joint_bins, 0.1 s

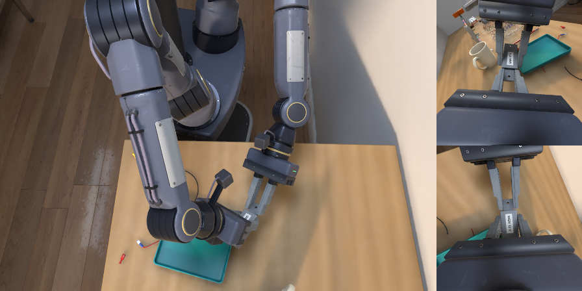R joints 50 -6 -18 110 30 64 22, 272 -473 954, 53 25 -81, 83 -35 44, 35. L joints -51 65 14 76 70 21 44, 289 -437 949, -15 -90 -42, -83 34 -43, 21. Torso joints 428. Camera 253 -595 1661, -10 37 -92, 97 22 -2

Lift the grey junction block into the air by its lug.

128 128 128 128 128 128 128 123 128 128 128 128 128 128 128 0 128
